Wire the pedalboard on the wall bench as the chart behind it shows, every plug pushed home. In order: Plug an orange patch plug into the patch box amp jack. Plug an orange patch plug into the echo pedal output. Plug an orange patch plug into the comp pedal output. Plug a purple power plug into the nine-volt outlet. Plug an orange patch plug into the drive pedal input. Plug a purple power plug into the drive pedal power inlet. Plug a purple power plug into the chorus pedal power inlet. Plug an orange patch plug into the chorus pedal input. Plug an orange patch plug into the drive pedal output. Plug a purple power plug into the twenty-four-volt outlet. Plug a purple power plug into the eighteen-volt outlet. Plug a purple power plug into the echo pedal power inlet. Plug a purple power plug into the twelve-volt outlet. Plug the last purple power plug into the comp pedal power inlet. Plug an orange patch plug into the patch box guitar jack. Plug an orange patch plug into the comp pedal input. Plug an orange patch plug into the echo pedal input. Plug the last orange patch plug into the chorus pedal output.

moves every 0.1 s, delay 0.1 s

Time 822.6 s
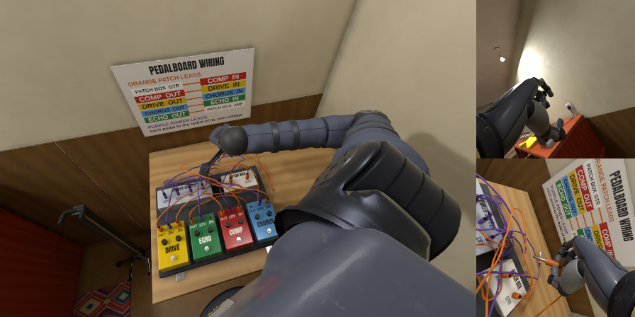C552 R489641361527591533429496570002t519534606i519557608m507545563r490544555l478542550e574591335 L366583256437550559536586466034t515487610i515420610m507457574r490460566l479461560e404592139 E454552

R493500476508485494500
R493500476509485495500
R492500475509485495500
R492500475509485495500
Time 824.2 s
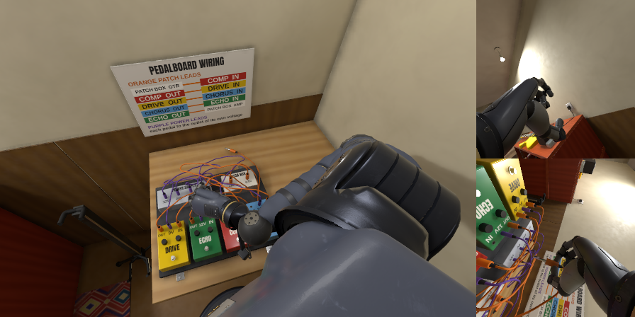C552 R475644321479545587402494480002t519534606i519557608m507545563r490544555l478542550e573604327 L366583256437550559536586466034t515487610i515420610m507457574r490460566l479461560e404592139 E454552

R499547495507488501500
R500543499505491501500t500510495i502489494r500499500e497507496
R500531500503495501500t500513494i502487493e496506498
R500515501502498501500t500515492i501486491
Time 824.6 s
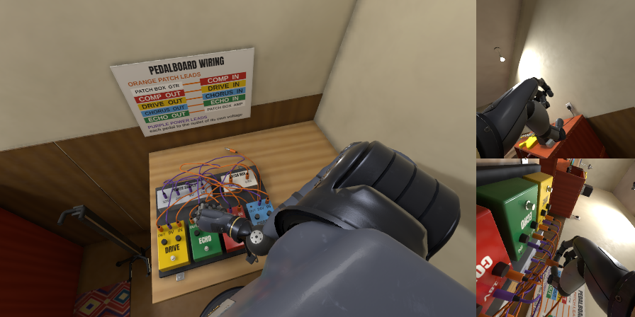C552 R474660319468537587406495467002t519534606i522556608m507545563r490543555l478542550e573606325 L366582256437550559536586465034t515487610i515420610m507457574r490460566l479461560e404592139 E454552

Rt501511494i498490493
Rt502510495i501491495
R500500500
Rt501510495
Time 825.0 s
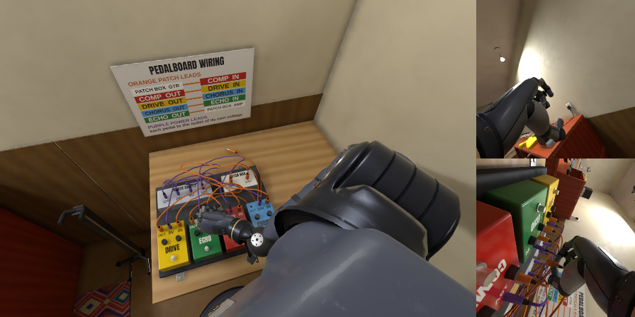C552 R474662319466536587406495466002t518534607i519556608m507545563r490543556l478542550e573608324 L366583256437550559536587466034t515487610i515420610m507457574r490460566l479461560e404592139 E454552

hold
R501501500
R501503499
R502505499
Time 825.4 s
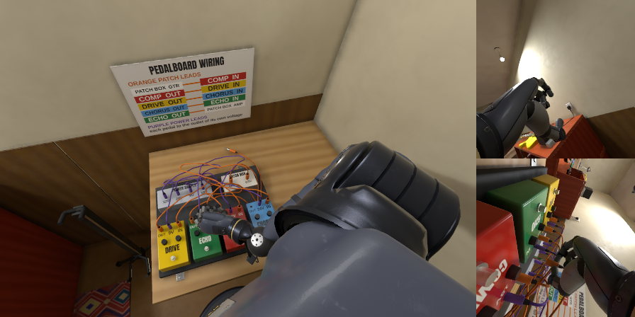C552 R474663319466536587406495466002t518534607i519556608m507545563r490543556l478542550e573608324 L366583256437550559536586465034t515487610i515420610m507457574r490460566l479461560e404592139 E454552

R502506499
R501504499
hold
hold
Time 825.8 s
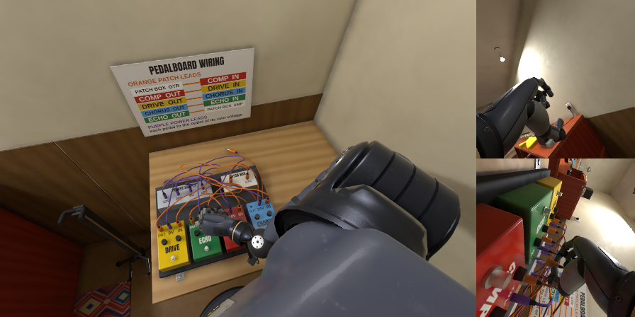C552 R474665319466536587406495466002t518534607i519556608m507545563r490543556l478542550e572608323 L366583256437550559536586466034t515487610i515420610m507457574r490460566l479461560e404592139 E454552

R500501500
R500502500
R501503499
R501504499
hold
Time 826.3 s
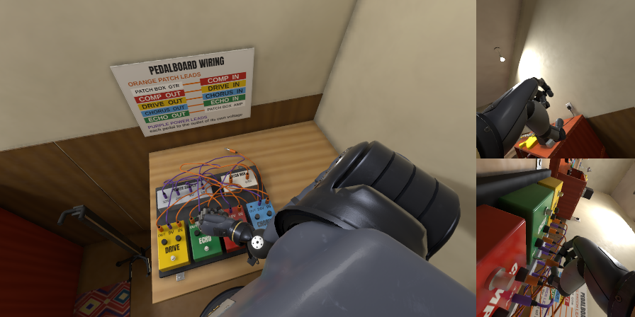C552 R475666319466536587406495466002t518534607i519556608m507545563r490543556l478542550e572609323 L366583256437550559536586466034t515487610i515420610m507457574r490460566l479461560e404592139 E454552

R500501500
Ri501490495
hold
Ri502490495
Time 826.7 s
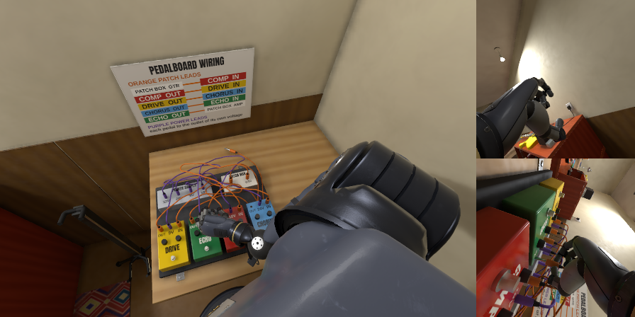C552 R475666319467536587406495466002t518534607i518556608m507545563r490543556l478542550e572609323 L366583256437550559536586466034t515487610i515420610m507457574r490460566l479461560e404592139 E454552

R500500501
R499500503
R500502503
R501504502
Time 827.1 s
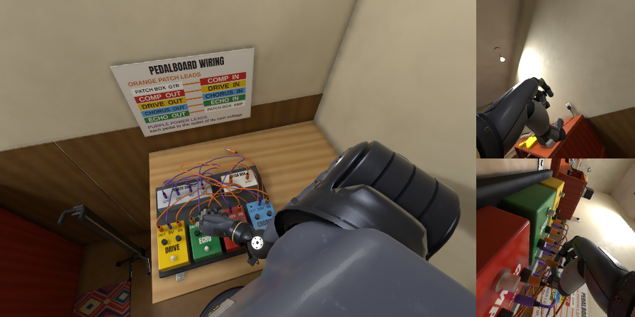C552 R474667319466536587406495466002t518534607i518556608m507545563r490543556l478542550e572609323 L366583256437550559536587466034t515487610i515420610m507457574r490460566l479461560e404592139 E454552

R501505501
R502506501t500512494i502489494
R502506501t501514493i503487493
R501507501t501516492i503485491
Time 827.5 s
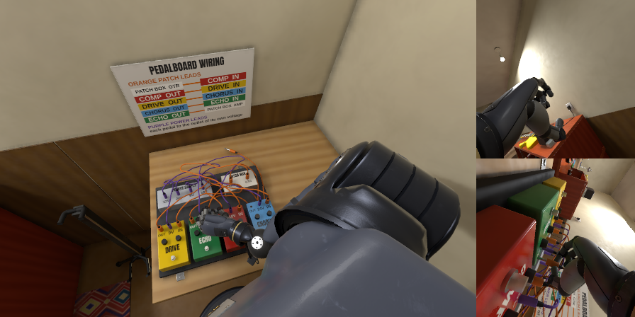C552 R475668320466536587406494466002t517534606i518557608m507545563r490543556l478542550e572610323 L366583256437550559536587466034t515487610i515420610m507457574r490460566l479461560e404592139 E454552

R501508501t503517490i504483489
R502509501t503519489i504482488
R502509502t503521487i504480486
R502509502
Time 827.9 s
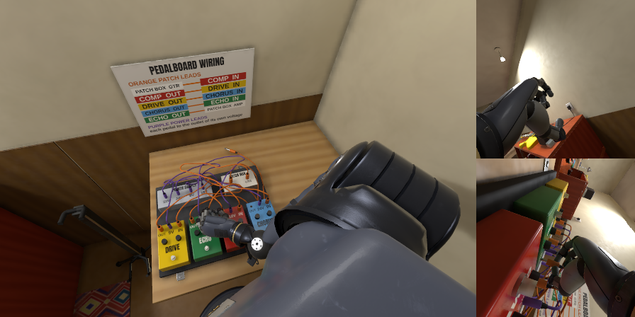C552 R475670319466536587406494466001t517535606i518557608m507545563r490543556l478542550e572611322 L366583256437550559537587466034t515487610i515420610m507457574r490460566l479461560e404592139 E454552

R502509502
R502510502i504480486
R502512502
R502513502
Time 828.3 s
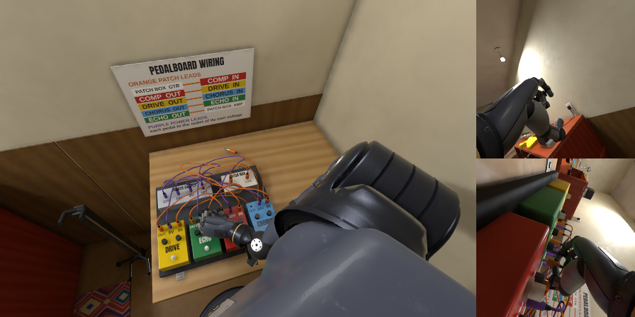C552 R474671320466535587406494466001t516535606i519557608m507545563r490543556l478542550e571611322 L366583256437550560536587466034t515487610i515420610m507457574r490460566l479461560e404592139 E454552

R502514502
R503514503
R503513504
hold
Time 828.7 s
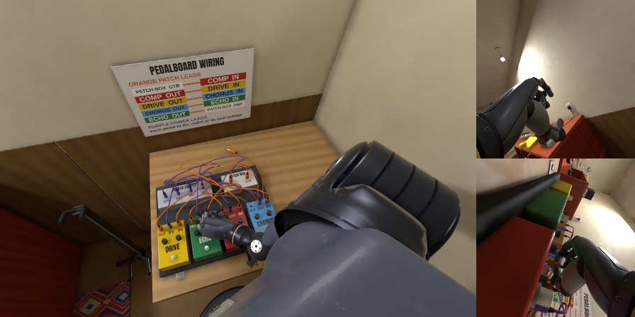C552 R474673320466535587406494466000t513536606i518557609m507545563r490543556l478542550e571612322 L366583256437550560536587466034t515487610i515420610m507457574r490460566l479461560e404592140 E454552

hold
hold
R504511504
R505511503
hold
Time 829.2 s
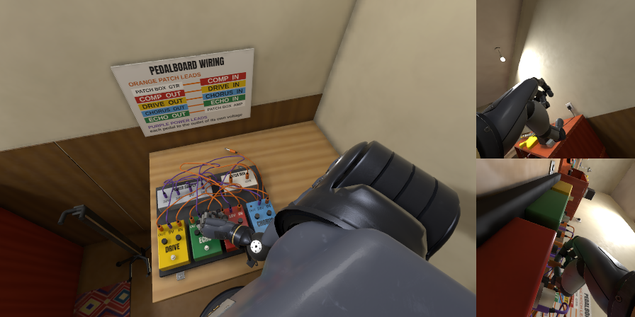C552 R474673320466535587406494466000t512536606i518557609m507545563r490543556l478542550e571612322 L366583256437550560536587466034t515487610i515420610m507457574r490460566l479461560e404592140 E454552

R505511502
hold
R505511502
R505511503
R504511505
R503511507
R503512508
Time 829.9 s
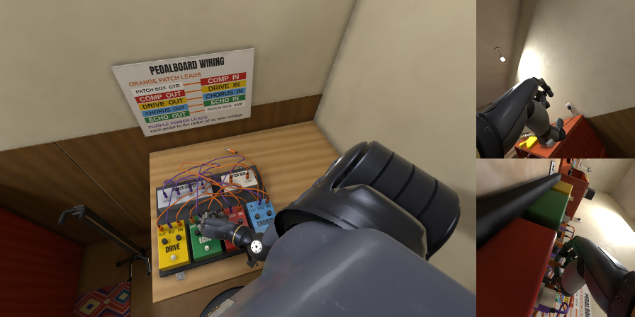C552 R474673320466536587406494466000t512536606i518557609m507545563r490543556l478542550e571612322 L366583256437550560536587466034t515487610i515420610m507457574r490460566l479461560e404592140 E454552

hold
hold
R503512506
R504512505
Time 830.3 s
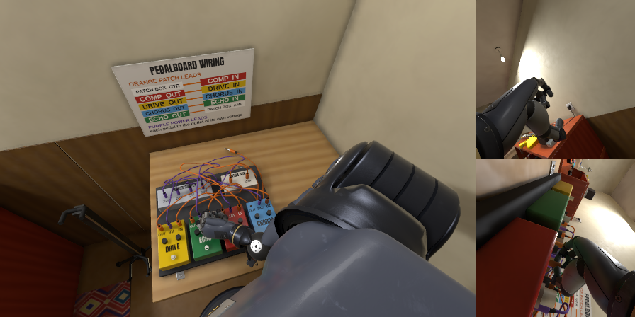C552 R474673320466536587406494466000t512536606i518557609m507545563r490543556l478542550e571612322 L366583256437550560536587466034t515487610i515420610m507457574r490460566l479461560e404592140 E454552

hold
hold
hold
R503506504t504510495i502488494
R503500504t500500499i500499500
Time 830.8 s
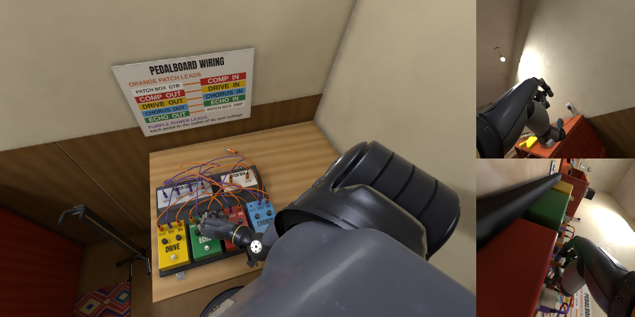C552 R474673320466536587406494466000t512536606i518558609m507545563r490543556l478542550e571612322 L366583256437550560536587466034t515487610i515420610m507457574r490460566l479461560e404592140 E454552

R503497505t500498500i500501500
R503496505t499497500i500502500
R502494505t499495501i500503499
R501494505t501493501i500504499m500499503r500499502l500499501
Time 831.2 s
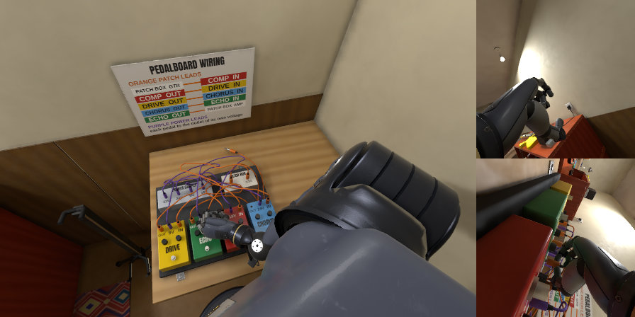C552 R475672319467537587406495466002t513536605i518561610m507545563r490543556l478542550e572611321 L366582256437550559537586466034t515487610i515420610m507457574r490460566l479461560e404592139 E454552

R500494505t502492501i499503498m500499506r500498506l500498505
R501495505t503491502r500498506l500499504
Rt503491502i500500499m500500506r500498504l501498504
Rt501491502i500499500m500500506r500499504l501499504
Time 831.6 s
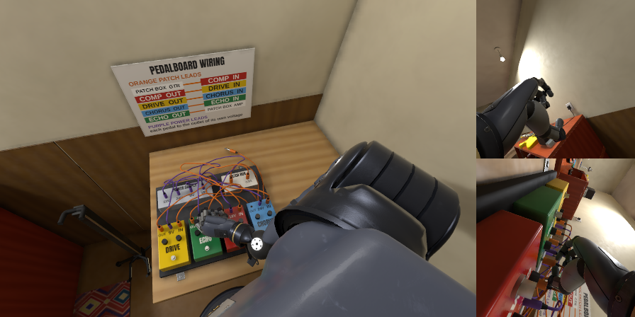C552 R475669319467536587406495466005t518534605i518564607m507544569r490540561l478540555e573610322 L366583256437550559537586466034t515487610i515420610m507457574r490460566l479461560e404592139 E454552

R503500504t500491502r500500504l501499504
Rt500490503
Rt499490502i501496500m500500502r500500502l500500502
Rt498493502i500495500
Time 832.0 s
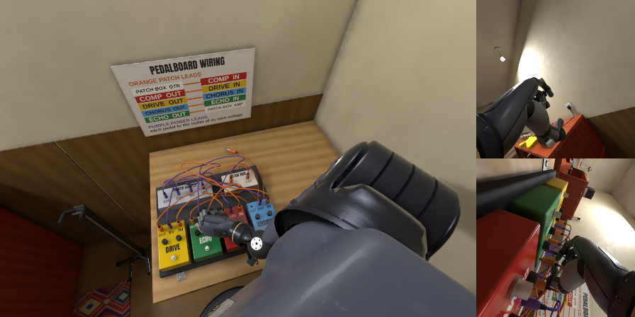C552 R475669319467536587406494467006t519533605i518562608m507544574r490540565l479539559e573610322 L366583256437550559537586466034t515487610i515420610m507457574r490460566l479461560e404592139 E454552

hold
Ri500495500
Ri501495500
Ri501495500
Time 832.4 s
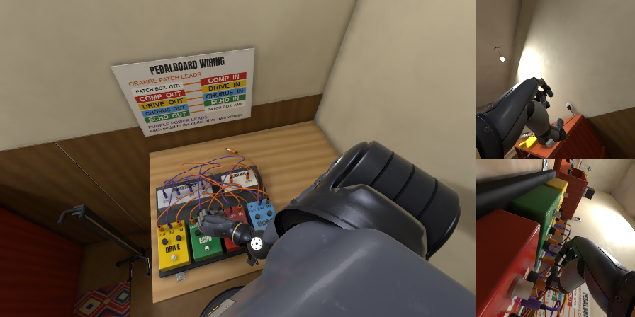C552 R475669319467536587406494466003t519533605i518558608m507544575r490540566l479539560e572610322 L366583256437550559537586466034t515487610i515420610m507457574r490460566l479461560e404592139 E454552

Rt498494502i500499500
Rt499502499i501493495m500500498r500500499l500500499
Rt500509496i503487491m500500497r500500497l501500497
R503501504t501515492i504482486
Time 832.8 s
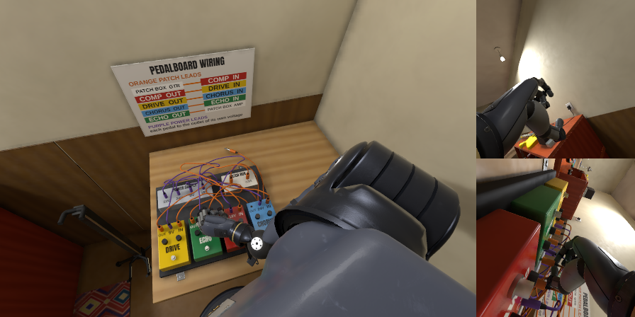C552 R475669320467536587406494466001t519534605i518556608m507544573r490540565l479539558e573610322 L366583256437550559537586466034t515487610i515420610m507457574r490460566l479461560e404592139 E454552

Rm500500497r500500497
Rt501516491i505479486m500500497r500500497l501500497
Rt501516491m500500497
Rm500500497r500500497
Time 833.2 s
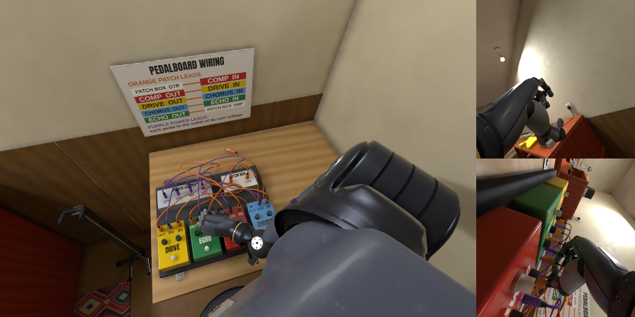C552 R475669320467536587406495466000t519536605i519554608m507544570r490540562l480539555e572610322 L366583256437550559536587466034t515487610i515420610m507457574r490460566l479461560e404592139 E454552

Rt502517490i504480487m500500497r500500497l500500498
hold
Rm500500497r500501498l500501498
R504504497t502515491i505480484m500500497
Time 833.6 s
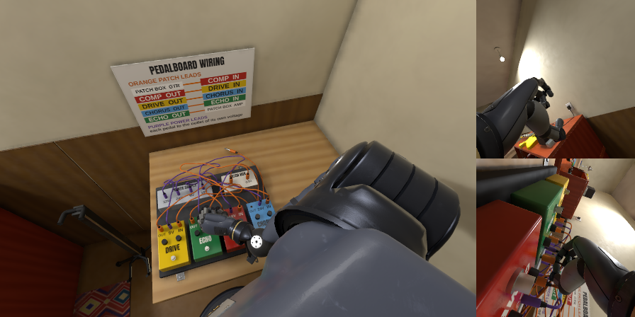C552 R475669321467535587406494467000t518541604i520549607m507544566r491540559l479539553e572610322 L366583256437550559537586465034t515487610i515420610m507457574r490460566l479461560e404592139 E454552

R505506495t502516489i504482485r499501499l500501499e499499501
R506507494m500501498r499501499l500501499
R506509495t503517489
R506510495r500501499l500501499
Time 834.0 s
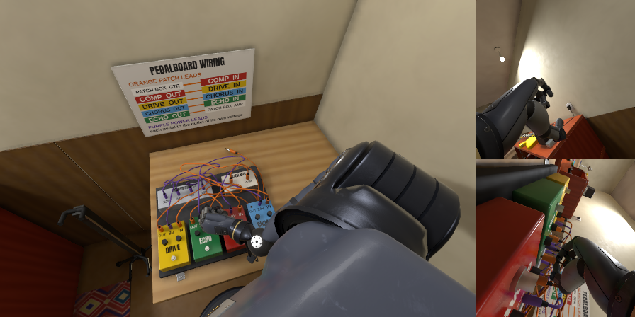C552 R475669322467535588406494467000t517541604i520549607m507545563r490541557l479541552e572610323 L366583256437550559537586466034t515487610i515420610m507457574r490460566l479461560e404592139 E454552

R506511495r500501499
R506512495
R505513495r500502499
Ri505481484
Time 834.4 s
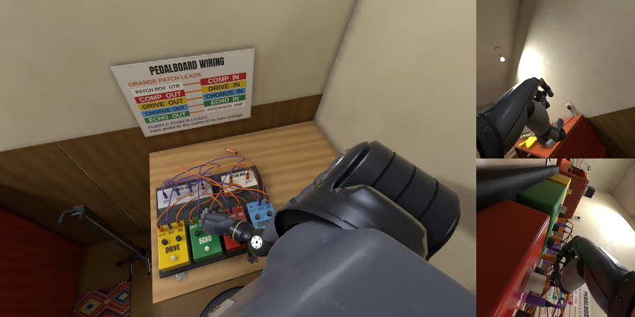C552 R475671322467535588406494467000t517541605i519549608m507545563r490542556l478541551e572610323 L366583256437550559537586466034t515487610i515420610m507457574r490460566l479461560e404592139 E454552

hold
hold
hold
R506503495t503513491i504485487r500500501l500500501
R506497495t501499501i500502498m499500503r500499502l500500503
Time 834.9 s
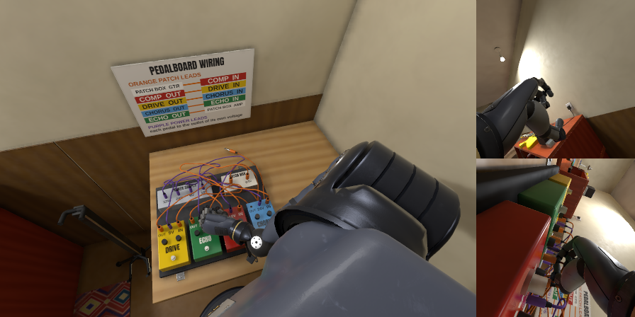C552 R475671322467535588406494467000t517541605i519549608m507545563r490543556l478541551e571610323 L366583256437550559537587466034t515487610i515420610m507457574r490460566l479461560e404592139 E454552

R505497496t499480505i497522503m499497507r500498505l501498507
Rt498473505i496526503m500499506r500498508l500498505
Rt497469504i497526501m500500504r500498507
R505501498t498471502i497523499m500501506l500500502
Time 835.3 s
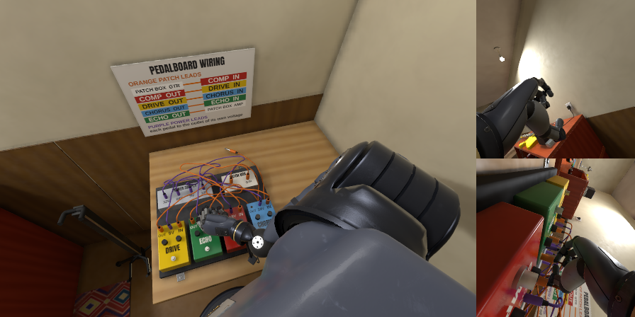C552 R475669320467536587406494466009t514532607i517569610m506543569r490541563l478539557e573609323 L366583256437550559537586466034t515487610i515420610m507457574r490460566l479461560e404592139 E454552

R508500493t501474499i498519498r500500502
R512496485499500500500t502476498i498514498
R514487480494500498500t502476498i499510500m500500501l500500501
R514476476488500495500t502475497i499507500
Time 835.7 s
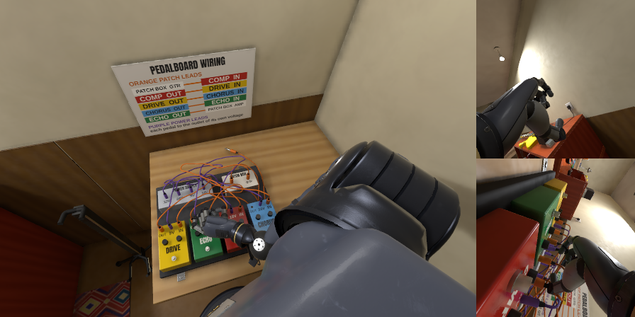C552 R477668317466536587406494466028t514521609i515584609m506544574r490540566l478539558e574609321 L366583256437551559537586465034t515487610i515420610m507457574r490460566l479461560e405592138 E454552

R514469478485501493500t499476496i500497501l500500501
R507469488484501493500t500501499i501491501
R500478498483500493500t499510501i501490502
R497485503482500493500t499511501i501493501e500478518
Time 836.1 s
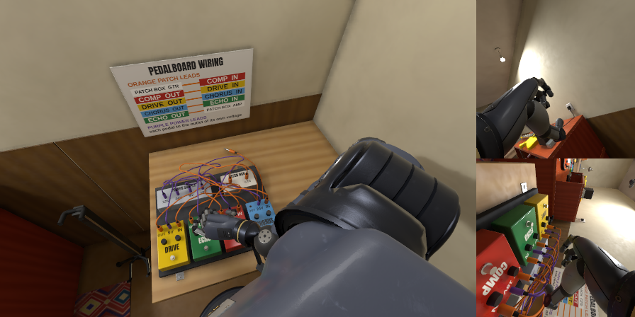C552 R479657311471559575406496467047t516502609i515585610m506544575r490540566l478539559e577600329 L365582256437550560536587466034t515487610i515420610m507457574r490460566l479461560e403592140 E454552

R497487503482500493500t499508500e498478518
R499487500482500494500t500505500e498478515
R501486499482501494500
R502487500482501493500
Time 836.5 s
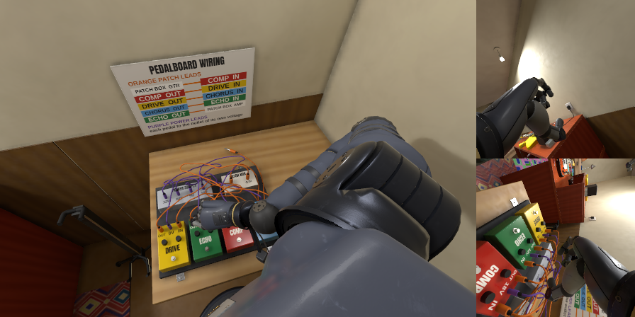C552 R480652310478579557405497468035t515513609i515580610m506544575r490540566l478539559e577589334 L366583256437550559536586465034t515487610i515420610m507457574r490460566l479461560e404592138 E454552

R500488501482500493500
R499489502482500493500
R499488502482500493500
R500488501482500493500
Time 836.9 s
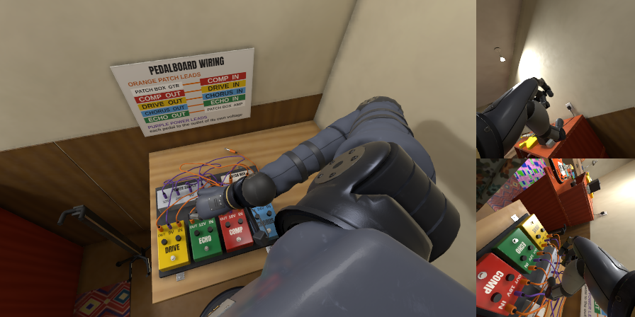C552 R480647310487592537405499469034t515513610i515580610m506544575r490540566l478539559e577582338 L366583256437550559536586466034t515487610i515420610m507457574r490460566l479461560e404592139 E454552

R500490500485500495500
R499493500489501497500
R500497500494501498500
hold
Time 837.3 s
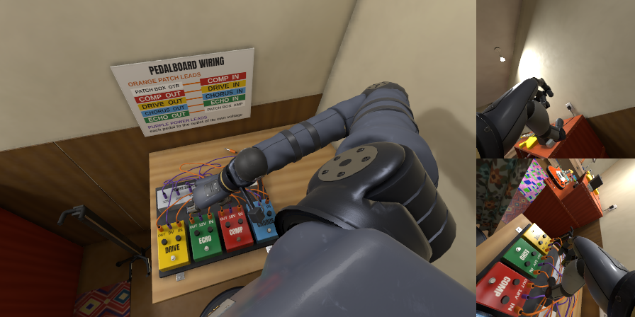C552 R480643310494599516405499470034t515513610i515580610m506544575r490540566l478539559e576576340 L366583256437550559536587466034t515487610i515420610m507457574r490460566l479461560e404592139 E454552

hold
R500500500
B500500499
B500500491
B500500476
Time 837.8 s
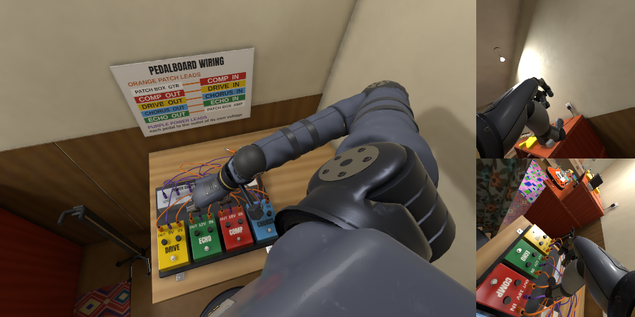C552 R480643310495599515405500470034t515513610i515580610m506544575r490540566l478539559e577576341 L366583256437550559536587466034t515487610i515420610m507457574r490460566l479461560e404592139 E454552

L501500501 B500500459
B500500445
R502500501 L502499502 B500500437
L501499502 B500500434
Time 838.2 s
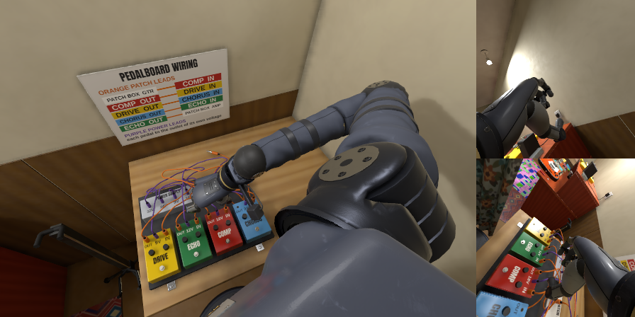C552 R480643310495599515405500470034t515513610i515580610m506544575r490540566l478539559e573576342 L366583256437550559536586465034t515487610i515420610m507457574r490460566l479461560e406592136 E454552

B500500436
B500500442
B500500453
L500500499 B500500468
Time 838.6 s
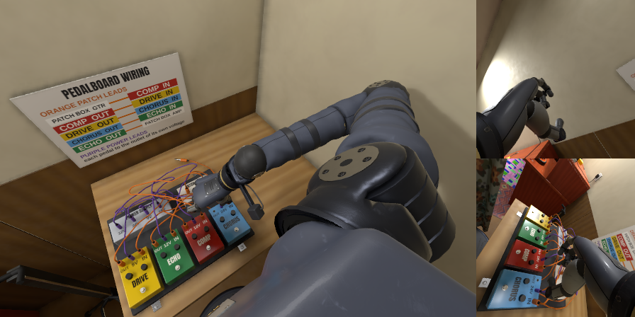C552 R480643310495599514405500470034t515513610i515580610m506544575r490540566l478539559e577576340 L366583257437550559536586465034t515487610i515420610m507457574r490460566l479461560e404592139 E454552

L500500498 B500500485
R499500499 L499500497
hold
hold
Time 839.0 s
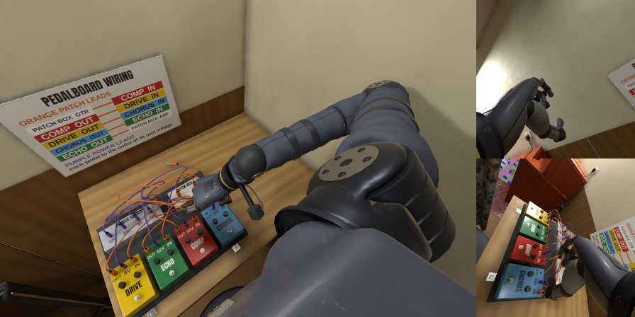C552 R480643310495599514405500470034t515513610i515580610m506544575r490540566l478539559e577576340 L366582256437550559536587466034t515487610i515420610m507457574r490460566l479461560e404592139 E454552

hold
R500500501
hold
hold
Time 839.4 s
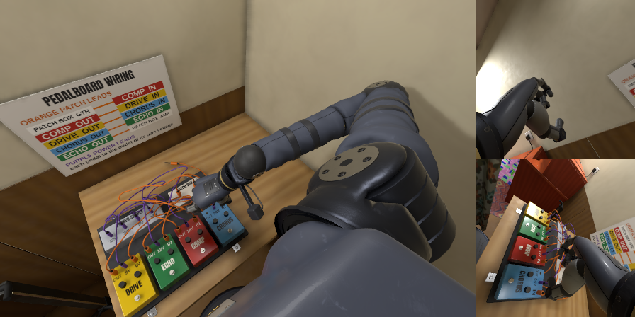C552 R480643310495599514405500470034t515513610i515580610m506544575r490540566l478539559e576576340 L366582256437550559536587465034t515487610i515420610m507457574r490460566l479461560e404592138 E454552

hold
E506502
E527511
E554522
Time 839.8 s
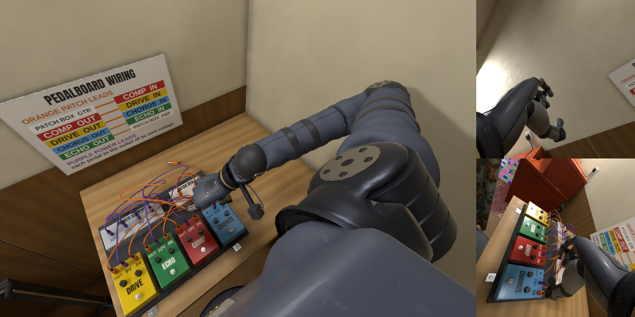C553 R482643311496599515404500473034t515513610i515580610m506544575r490540566l478539559e580576338 L367582260439550561535586464034t515487610i515420610m507457574r490460566l479461560e401591142 E456553

E575531
E575531
E553522
hold
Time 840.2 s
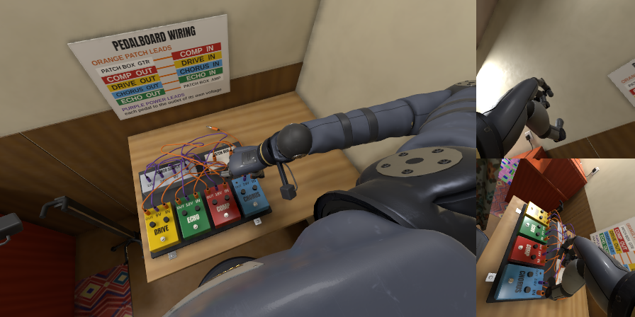C560 R507640313500599515400500502034t515513610i515580610m506544575r490540566l478539559e609573311 L382580299460550576523586456034t515487610i515420610m507457574r490460566l479461560e380589176 E473560

hold
hold
hold
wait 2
R499500507499504500500t501503497i501497497
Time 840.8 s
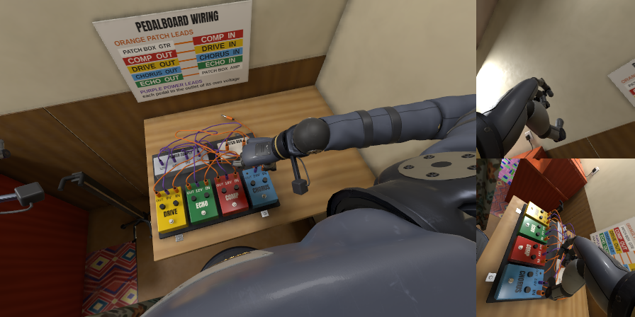C561 R511640313501599515400500506034t515513610i515580610m506544575r490540566l478539559e612573307 L385579304463550578522586455034t515487610i515420610m507457574r490460566l479461560e379588180 E475561

R498501515497509501500t502511497i502488497
R497501522496513502500t502512497
R496501526495516502500t501508499i500496499
R496501528495517502500t500504498i500497498m500500499r500500499l501500499
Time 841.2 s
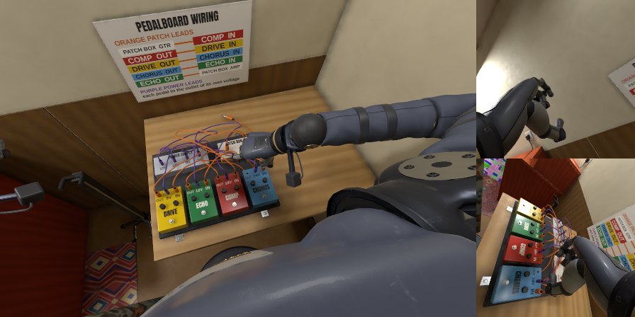C561 R510640319501599512402499518021t517522607i517571608m506544575r490540566l478539559e611574308 L385579304463550578522587455034t515487610i515420610m507457574r490460566l479461560e379588180 E475561

R496502528495517502500t499497500i500497500m500499500r500500501l501500500
R496502527495517502500t500498500
R497502527495517502500t500501501r500500501
R497502528496517502500
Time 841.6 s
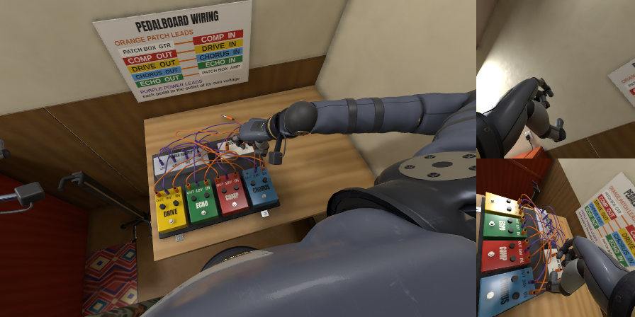C561 R508641331500600503410499543017t516523606i517567607m506543574r490540566l479539559e608577310 L385579304463550578522586455034t515487610i515420610m507457574r490460566l479461560e379588180 E475561

R496501528496517503500t500507498i501493497m500501498r500500498l500500499
R496501528496517503500t501502500i500500501m500501500r499500500l500499500
R497502528496517504500i500501501
R497502527497517504500m500500501r500500501l500500501
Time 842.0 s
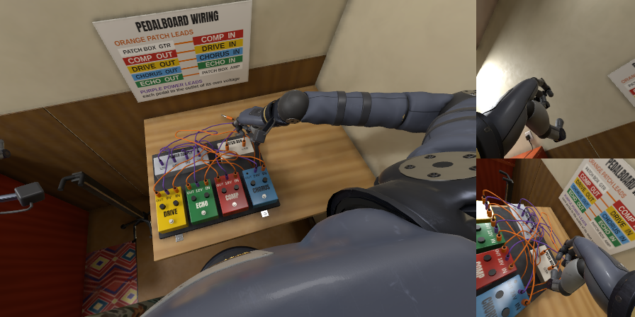C561 R506642343496600496424499565010t517528606i518563606m506544573r490540565l479539559e604580312 L385579304462550578522586455034t515487610i515420610m507457574r490460566l479461560e379588180 E475561

R497502527497517504500t500499500
R496502527497517504500
R497501528497517504500
R497501527498516505500e489506506
